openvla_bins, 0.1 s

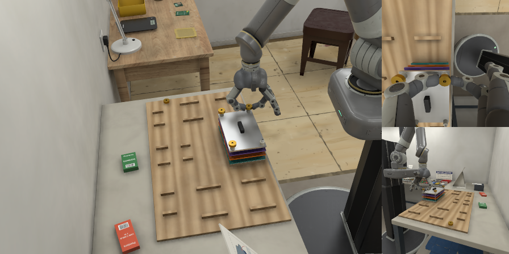R 212 -67 1395, 7 76 65, 100 -10 1, 19, tips 0 -24 158, 30 99 175, 0 19 159, -30 97 176. Base. Camera 966, -7 -76 -65

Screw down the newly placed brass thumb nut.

128 128 128 130 154 151 8 128 127 129 128 128 128 128 129 129 128 129 127 128 128 128
